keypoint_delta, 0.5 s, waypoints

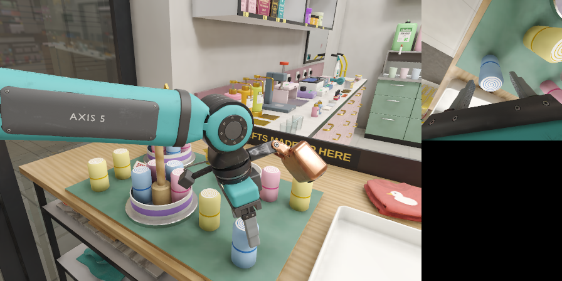R 71 342 416, 24 97 6, -26 0 97, 76. Camera 446, 0 36 93, 100 -1 0

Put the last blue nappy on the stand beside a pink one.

R500508500492500527508500471
